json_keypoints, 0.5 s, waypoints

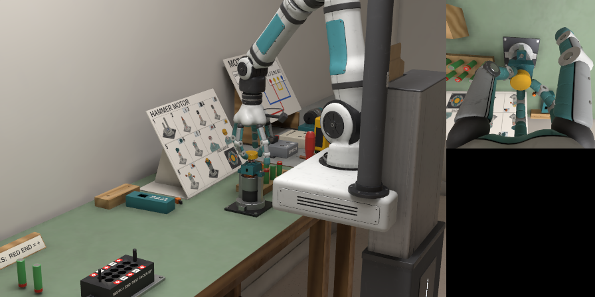R 408 -131 1021, 0 0 -100, 77 63 0, 33, tips 0 -24 145, 88 -29 145, 15 20 147, -14 20 146, -88 -29 146. Base. Camera -528 1589 1594, 49 -82 -27, -86 -52 0
{"arm": {"points": [408.0, -131.2, 1141.5, 387.3, -147.8, 1021.5, 428.1, -114.4, 1021.4], "thumb": [0.0, -23.5, 145.5], "index": [88.1, -28.7, 145.4], "middle": [14.8, 19.5, 146.6], "ring": [-14.4, 20.5, 145.7], "little": [-88.3, -28.8, 145.8]}, "base": [0.0, 0.0, 0.000]}

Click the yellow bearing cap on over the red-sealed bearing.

{"arm": {"points": [406.1, -134.2, 1134.7, 391.8, -143.3, 1014.4, 421.3, -119.1, 1015.1], "thumb": [0.0, -4.9, 135.1], "index": [87.9, -28.7, 145.7], "middle": [-0.2, 3.4, 134.5], "ring": [-1.0, 6.1, 135.7], "little": [-89.2, -28.8, 144.8]}, "base": [0.1, 0.5, 0.000]}
